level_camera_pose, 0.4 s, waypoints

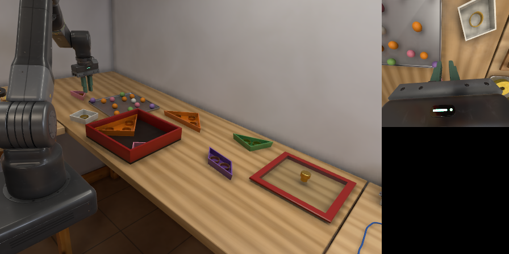R -441 445 1225, 3 100 3, -61 4 -79, 17. Base. Camera 538, 4 44 90, 100 -9 0
R390611556503600503439504421017 B500500500

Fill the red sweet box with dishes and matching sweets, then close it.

R371615576500600500437500422017
